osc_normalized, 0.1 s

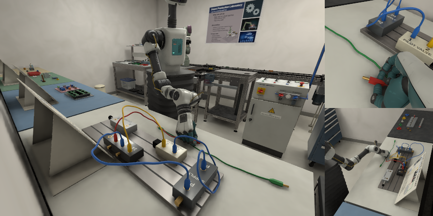R 626 -256 -3, 33 26 -91, 65 -76 2, 2, tips 18 34 106, 19 58 108, 6 43 70, -10 40 62, -21 40 55. Base. Camera 1033 -638 385, -81 44 -38, 47 88 0

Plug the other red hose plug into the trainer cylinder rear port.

[0.000, 0.000, 0.000, 0.000, 0.000, 0.000, 1.00, 0.000, 0.000, 0.000, 0.000, 0.000, 0.000, 0.000, 0.000, -0.011, 0.000, 0.000, -0.011, 0.000, 0.000, 0.000, 0.000, 0.000, 0.000]
